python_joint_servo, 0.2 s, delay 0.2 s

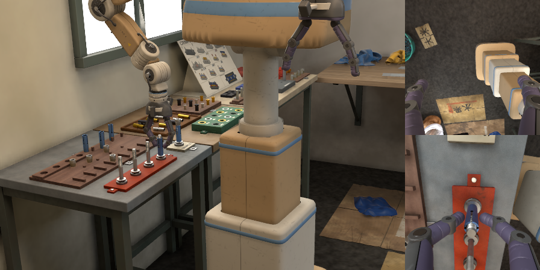R joints -6 68 -94 112 13 -44 -13, -19 -382 54, -1 -2 -100, -10 99 -2, 21, tips 0 -19 146, 0 18 147. L joints 117 48 -102 133 -84 19 -96, 294 285 415, 0 0 -100, 0 -100 0, 126, tips 0 75 146, 0 -74 147. Torso joints 732. Base. Camera 1383 713 641, -79 -53 -30, -54 84 -3
right.servo_j([-0.099, 1.191, -1.645, 1.951, 0.227, -0.771, -0.227])
right.gripper.move(0.021)
right.move_thumb(0.000, -0.019, 0.146)
right.move_index(0.000, 0.018, 0.147)
left.servo_j([2.039, 0.829, -1.775, 2.317, -1.464, 0.329, -1.668])
left.gripper.move(0.126)
left.move_thumb(0.000, 0.075, 0.146)
left.move_index(0.000, -0.074, 0.147)
torso.move(0.732)
base.move(0.000, 0.000, 0.000)

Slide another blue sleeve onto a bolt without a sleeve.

right.servo_j([-0.100, 1.203, -1.646, 1.967, 0.232, -0.775, -0.232])
right.gripper.move(0.030)
right.move_thumb(0.000, -0.024, 0.146)
right.move_index(0.000, 0.023, 0.147)
